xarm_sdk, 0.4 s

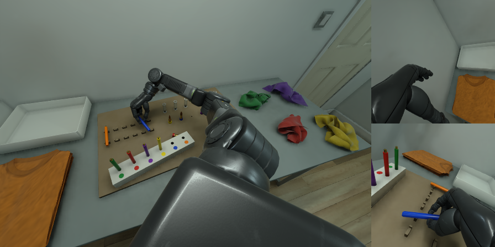R 445 -362 867, -21 31 -93, 54 83 15, 0, tips 13 36 124, 19 57 126, 6 44 67, -10 40 59, -21 40 54. L 524 152 1373, 0 0 -100, -100 0 0, 96, tips 15 12 123, 21 -106 124, 4 -106 125, -13 -107 122, -28 -104 102. Base. Head -61 48. Camera 55 -71 1369, 29 -58 -76, -87 -49 4
right.set_servo_cartesian([444.6, -361.8, 867.3, 170.7, -20.1, 150.2])
right.set_gripper_position(0)
right.move_thumb(13.4, 36.1, 123.9)
right.move_index(18.8, 57.5, 125.8)
right.move_middle(6.4, 44.0, 67.0)
right.move_ring(-9.8, 39.9, 59.2)
right.move_little(-21.2, 39.8, 54.0)
left.set_servo_cartesian([523.6, 151.8, 1372.5, 179.8, 0.0, -90.0])
left.set_gripper_position(850)
left.move_thumb(15.0, 12.0, 123.1)
left.move_index(21.1, -105.7, 124.2)
left.move_middle(4.0, -106.2, 125.3)
left.move_ring(-12.5, -106.9, 121.5)
left.move_little(-28.1, -104.4, 102.2)
base.move(0.0, 0.0, 0.0)
head.move(-60.5, 47.7)

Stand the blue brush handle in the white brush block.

right.set_servo_cartesian([415.2, -358.2, 890.4, 163.5, -6.2, 161.2])
right.move_thumb(18.5, 54.1, 117.9)
right.move_index(19.5, 38.1, 117.8)
right.move_middle(6.4, 44.0, 63.4)
right.move_ring(-9.8, 40.9, 57.2)
right.move_little(-21.3, 40.8, 51.6)
left.set_servo_cartesian([523.6, 152.0, 1372.5, 179.8, 0.0, -90.0])
base.move(0.1, 0.1, 0.0)
head.move(-60.3, 47.6)
